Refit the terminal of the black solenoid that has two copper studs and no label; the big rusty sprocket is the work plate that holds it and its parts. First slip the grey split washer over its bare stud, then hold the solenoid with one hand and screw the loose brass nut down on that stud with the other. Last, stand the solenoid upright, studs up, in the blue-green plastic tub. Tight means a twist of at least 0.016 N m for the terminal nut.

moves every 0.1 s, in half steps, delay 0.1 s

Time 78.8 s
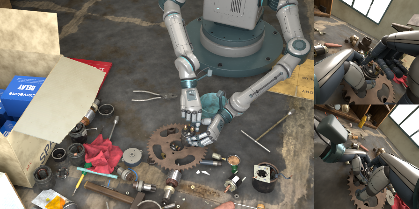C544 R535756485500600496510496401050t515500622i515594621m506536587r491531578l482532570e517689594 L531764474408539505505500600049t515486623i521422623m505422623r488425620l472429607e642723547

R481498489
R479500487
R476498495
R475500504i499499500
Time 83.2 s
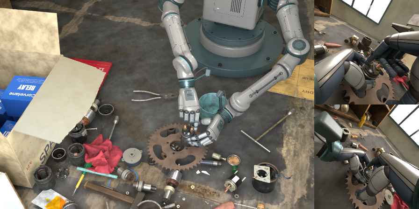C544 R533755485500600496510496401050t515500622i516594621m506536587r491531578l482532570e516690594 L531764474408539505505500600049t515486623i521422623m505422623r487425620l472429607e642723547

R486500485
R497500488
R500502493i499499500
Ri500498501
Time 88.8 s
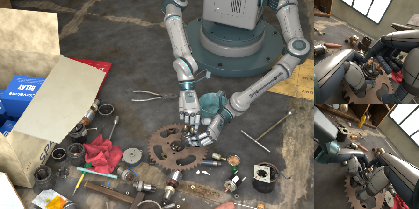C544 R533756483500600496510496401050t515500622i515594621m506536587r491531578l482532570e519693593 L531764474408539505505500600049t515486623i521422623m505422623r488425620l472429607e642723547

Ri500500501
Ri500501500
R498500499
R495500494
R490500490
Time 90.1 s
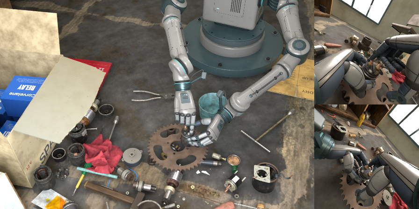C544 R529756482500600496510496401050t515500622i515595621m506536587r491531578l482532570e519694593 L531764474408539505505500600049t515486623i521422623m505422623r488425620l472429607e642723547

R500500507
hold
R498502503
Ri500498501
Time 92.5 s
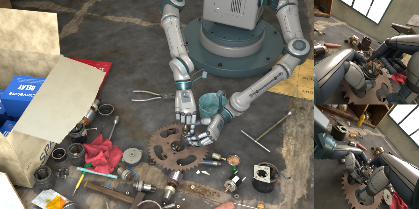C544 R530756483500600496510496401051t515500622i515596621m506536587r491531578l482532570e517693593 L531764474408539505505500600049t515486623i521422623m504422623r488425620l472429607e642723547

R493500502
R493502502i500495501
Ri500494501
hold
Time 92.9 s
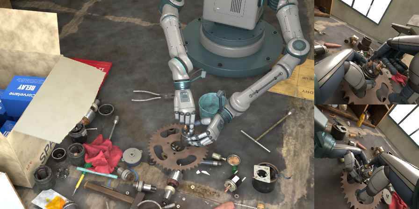C544 R529756483500600496510496401051t515500622i515596621m506536587r491531578l482532570e516693594 L531764474408539505505500600049t515486623i521422623m504422623r488425620l472429607e642723547

R499502502
Ri500493502
hold
hold
Ri501493501
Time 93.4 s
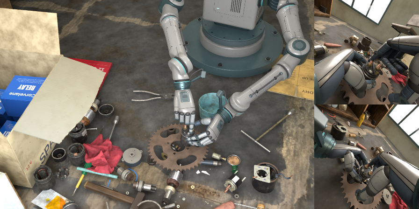C544 R529756483500600496510496401051t515500622i515596621m506536587r491531578l482532570e516693594 L531764474408539505505500600049t515486623i521422623m504422623r488425620l472429607e642723547

Ri501493501
hold
R501502496
R503502492t500501500i500501500
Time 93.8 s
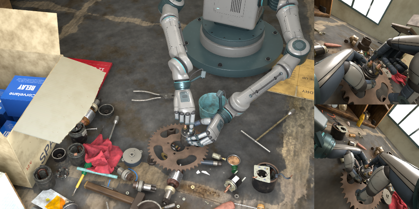C544 R529756483500600496510496401050t515500622i515595621m506536587r491531578l482532570e516693594 L531764474408539505505500600049t515486623i521422623m504422623r488425620l472429607e642723547

R504502491t500505500i500499500m500500499r500500499
R505500489498500499500t500509500i500497501m500499497r500499498l501500499
R504500491t500507500m500499498
R503498492497500500500t500503500i500501500m500500501r500500501l500501501
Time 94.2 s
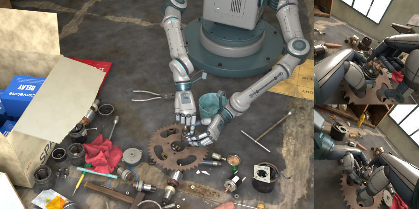C544 R530756481501600496510496401045t515505622i515593621m506536586r491531578l482532570e519696592 L531764474408539505505500600049t516486623i521422623m504422623r488425620l472429607e642723547

R503498492497500500500t500501500i499497501r500500501
R500500493i499496501
R499502494498500499500t500501500i500495501
R501502496497500500500t500507500i500495501
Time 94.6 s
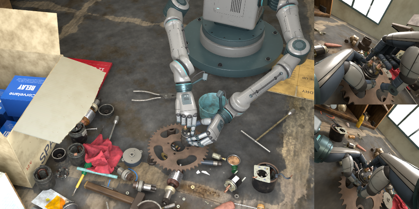C544 R530755480501600494510494401039t515508622i515589622m506536587r491531578l482533570e522697592 L531764474408539505505500600049t516486623i521422623m504422623r488425620l472429607e642723547

R501500496i500495501
R502500494497500500500t500503500i500494500
Rt500492500i500495500
R501500496498500499500i500496500
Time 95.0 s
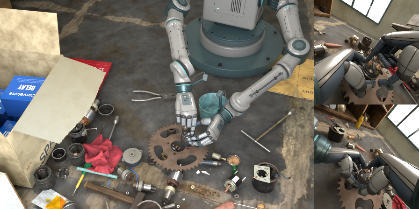C544 R531755478500600492510492401030t515514622i515583623m506536587r491531578l482533571e522698591 L531764474408539505505500600049t516486623i521422623m504422623r488425620l472429607e642723547

R500500500t500501500i500496500m500500499r500500499l501500500
R499500504t501511499i501491500m500499497r500500497l501499498
R498498506t500506500i500498500m500501500r500500499l501500500
R501500506t500504500m500501501l500500501
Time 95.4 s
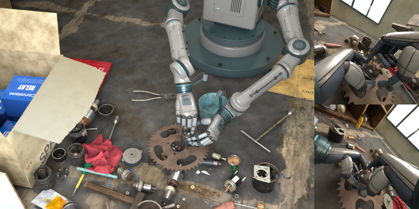C544 R531756478501600492510491401029t515512622i516577623m506536586r492531578l482532570e522698592 L531764474408539505505500600049t516486623i521422623m504422623r488425620l472429607e642723547

R499500504r500500501
Rt500502500i500499500m500500501
R498500503t500502499i500494500m500499500r500500499
R496500502t501508498i501487499m500498496r500499496l501500497
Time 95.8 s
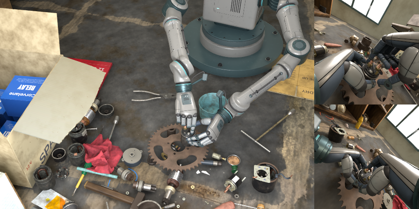C544 R530756479501600492510492401027t515516622i515580623m506537587r492531578l482532570e520696592 L531764474408539505505500600049t516486623i521422623m504422623r488425620l472429607e642723547

R494500501t501515497i502479498l502499496
Ri502479498m500498496r500499496
R496500502t501511498i502479497m500498496r500499496l502500496
Rt499489502i499502500m500501503r500501503l500501502
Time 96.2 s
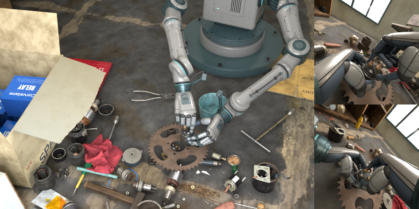C544 R530755479501600491510491401011t516529620i516576623m506534583r492530575l483531567e520696592 L531764474408539505506500600049t516487623i521423623m504422623r488425620l472429607e642723547

Rt498485503m500501503r500501503l499501505
Rt498485502
Rt500495501m500501502r499501501
hold
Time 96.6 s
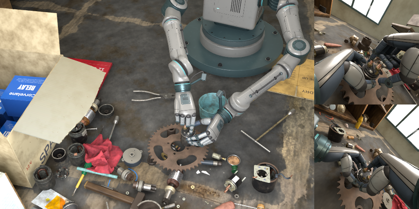C544 R530756480501600492510492401025t515517622i515580623m506535585r492531577l482532570e519696592 L531764474408539505505500600049t516487623i521422623m504422623r488425620l472429607e642723547

Rt500502500i500497500m500501502
Ri500496500m500501501
hold
R499500502i500496500 Lt500466488m501513497r499507499
R499500504i500495500
hold
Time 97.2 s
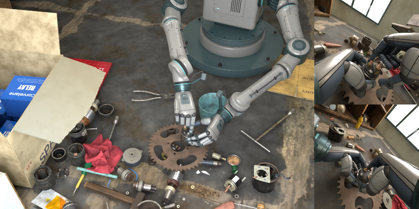C544 R529755480501600492510492401025t515518622i515580623m506536587r491532578l481532570e519696593 L531764474408539505505500600049t516487623i521422623m504422623r488425620l472429607e642723547

R499500504i500494500
Ri500493500
R499502502i501492500
hold
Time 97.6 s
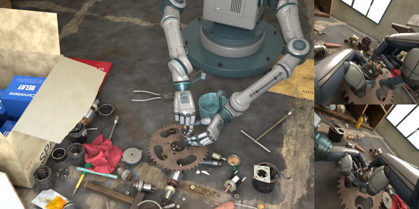C544 R529755480501600491510491401026t515518622i514581623m506536587r491532578l481532570e518695593 L531764474408539505505500600049t515487623i521422623m505422623r487425620l472429607e642723547

Ri501491500
Ri501491500
Ri501490500
hold
Ri501489499
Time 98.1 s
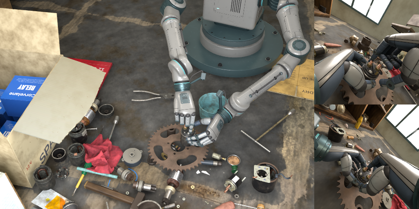C544 R529755480501600491510491401025t515518622i515580623m506536587r491532578l481532570e518695593 L531764474408539505505500600049t515487623i521422623m505422623r487425620l472429607e642723547

hold
Ri501489499
hold
R501502506
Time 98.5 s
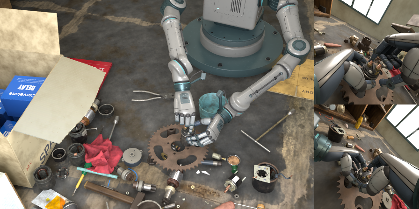C544 R529755480501600491510491401025t515518622i515579623m506536587r491532578l481532570e518695593 L531764474408539505505500600049t515487623i521423623m505422623r487425620l472429607e642723547

Ri501488500
hold
hold
Ri501486499
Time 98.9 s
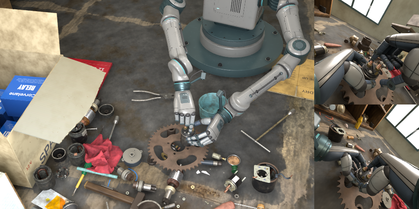C544 R529755480501600491510491401025t515518622i515580623m506536587r491532578l481532570e517695593 L531764474408539505505500600049t515487623i521423623m505422623r487425620l472429607e642723547

hold
hold
Ri502486499
hold
hold
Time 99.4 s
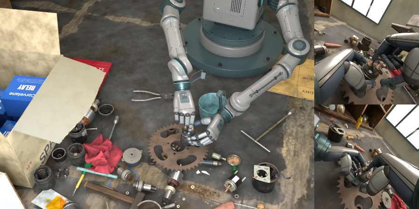C544 R529755480501600491510491401024t515518622i514577623m506536587r491532578l481532570e517694593 L531763474408539505505500600049t515487623i521423623m505422623r487425620l472429607e642723547

R502502501t500497500i501494500
R498496499500500500500t500495500i501499500 Lt501473493i499516498m500510498r501506499
R500492500t500483500i501514500 Lt500491499i500506500m500503500r500502500
R500488500t501478500i502529496 Lt500501500i500499500m500499500r500499500l500499500
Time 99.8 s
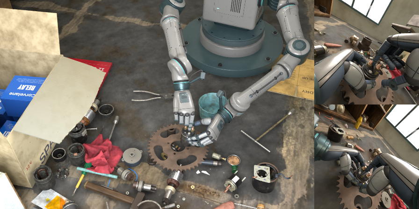C544 R528755480501600491510491401023t515515622i515572623m506536587r491532578l481532570e517694593 L531764474408539505505500600049t515487623i521422623m505422623r487425620l472429607e642723547

R501486498t500479499i502533494 Lt500503500i500497500m500497500r500497500l500496500
R500484500i500520495 Lt500504499i500495500m500495500r500494500
R502486501i499506498 Lt500514498i500484498m500485499r500483499l500483497
R500488500t500498500 Lt500516498i500482497m500482499r500479499l499479494
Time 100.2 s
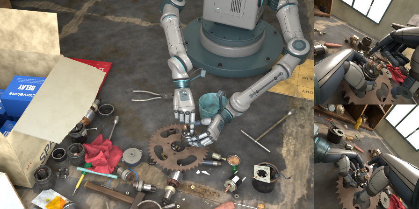C544 R529752480501600491510491401063t515492622i517604618m506536587r491532578l481532570e517693594 L531764474408539505505500600056t515490623i521419623m505419624r487422620l472426608e642723547

R501488498498502499500 Lt500510499i500488498m500487499l500482494
R501488496498504499500
R501492496500506500500 Lt500499501r500498500l500496498
R501494496499506502500 L503498500
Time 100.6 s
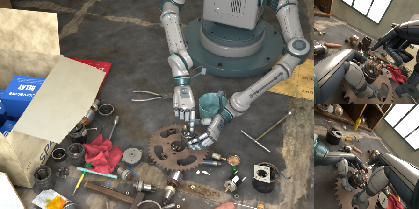C544 R529749480501600490508490401065t515490622i516604618m506536587r491532578l481532570e517691594 L531764474408539505505500600087t515504621i521402621m505402623r487402619l472405602e642723547

R501492496497508500500 L520492500
R502492494498510499500 L541484498
R502492494499512502500 L562472496500500497500t500499500
R500492493499512502500 L576464498498502493500
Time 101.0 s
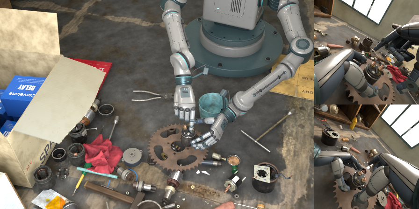C544 R529747479501599489502489401065t515490622i516604618m506536587r491532578l481532570e519689593 L536762474408539505505500600086t515503622i521403621m505402623r487401619l472403601e647721547

R502492491497512500500 L576460501493506485500
R502494491497512500500 L568462505489510477500
R499494492497512500500 L558464505487510473500
R500494493498512499500 L548468506487510471500
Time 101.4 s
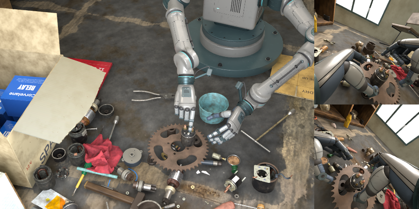C544 R529746477499599487493487401065t515490622i516604618m506536587r491532578l481532570e522688592 L551754474413548506509504600085t515503622i521403621m505402623r487402619l472403601e660706546

R502496494498510499500 L542470506487512471500
R501496496499508502500 L540472507487512471500
R501498496499506502500 L535476506489510472500
L532476504491506476500
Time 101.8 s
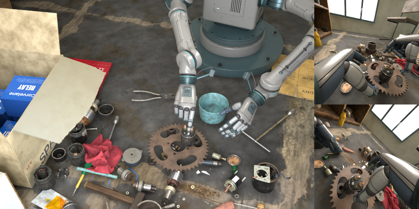C544 R529745476498599486485486402065t515490622i516604618m506536587r491532578l481532570e524688592 L561748475425566506518512598085t515503622i521403621m505402623r487402619l472403601e662685548

R500500500500502500500 L525484503493506482500
L516488502495504486500
L507496500498502493500
L502498501
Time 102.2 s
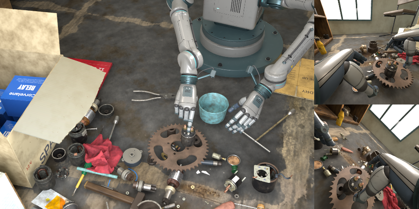C544 R529744475498599486483486403065t515490622i516604618m506536587r491532578l481532570e525687592 L567744476435576504524514596085t515503622i521403621m505402623r487402619l472403601e659673551

hold
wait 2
Ri501500500m500502504
Ri504500501m498513520
Ri506500501m498535533
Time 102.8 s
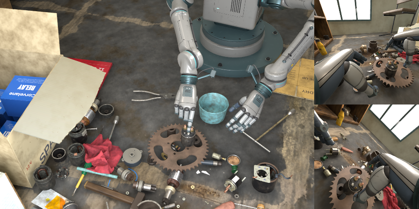C544 R529744475497599486483486402065t515490622i516604618m506537587r491532578l481532570e525687592 L568744476436577504524515596085t515503622i521403621m505402623r487402619l472403601e659672551

Ri506500501m498556531
Ri504500500m501549516
Ri502500500m503532503
Rm502517499
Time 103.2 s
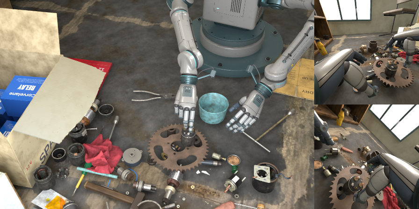C544 R529744475497599486483486402090t515490622i523604619m504588624r491532578l481532570e525687592 L568744476436577504524515596085t515503622i521403621m505402623r487402619l472403601e659672551

hold
R498504499t500506500i500495502m500496500
R497522498t500511500i500490503m500496500
R494542498t500504501i500499501m500499500
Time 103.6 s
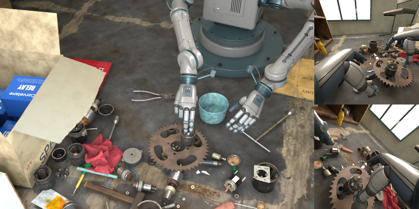C544 R529744475497599486483486402093t515491622i524603619m506603623r491532578l481532570e525688591 L568744476436577504524515596085t515503622i521403621m505402623r487402619l472403601e659672551

R494550498t501516501i500493501m500492500r500499497l501500498
R495546496t500504500i500496501m500496500r500499500l501500500
R498542499t500501499i500498501m500496500
R499538502t500499499i500496501m500499500r500500501
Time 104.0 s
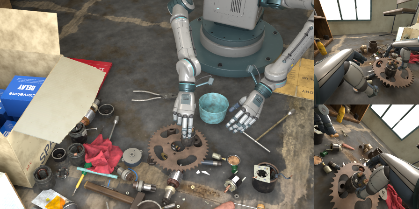C544 R528754475498599486483486402074t515505623i523594622m506595623r491531577l482532569e527694590 L568744476436577504524515596085t515503622i521403621m505402623r487402619l472403601e659672551

R500538500t500513500i500490502m500492500r500500497l501500498
R500534500t500501500i500498501m500497500r500500499l500501501
R500522500
R498504499497502500500t500493499r500500501
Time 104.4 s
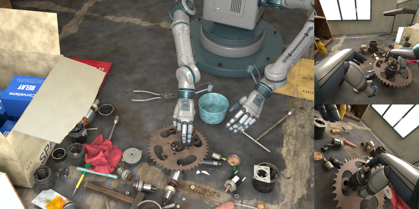C544 R528762475498599486484486402065t515509623i524588623m506590623r491531577l482532569e528699590 L568744476436577504524515596085t515503622i521403621m505402623r487402619l472403601e659672551

R500500500t500497500
R500500500500500500500t500504500i500494501m500495500
Rt500511500i500488501m500489500
Rt500511500m500489500
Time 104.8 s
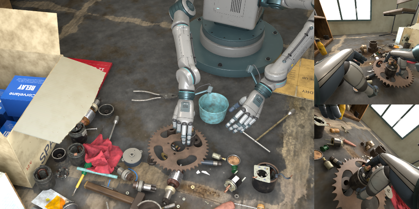C544 R527763475497599485483485403071t515504622i524590623m506591623r491531578l481533570e528699590 L568744476436577504524515596085t515503622i521403621m505402623r487402619l472403601e659672551

Ri500491500m500488500
Rt500495500i500494500m500488500
Rt500501500i500503500m500497499r500500499l501500500
Rt501518497i499497500m500494497r500499496l501499497
